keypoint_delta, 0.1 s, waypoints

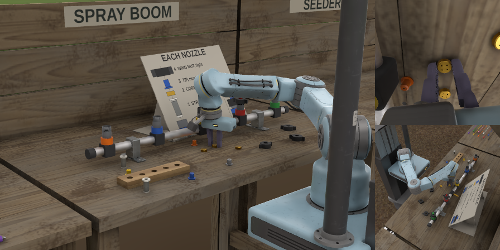R 85 540 1740, 7 99 11, 87 0 -49, 20. Base. Camera 1375, 0 27 96, 100 -1 0

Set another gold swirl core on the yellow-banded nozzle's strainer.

R500498500508500496492500504 B500500500
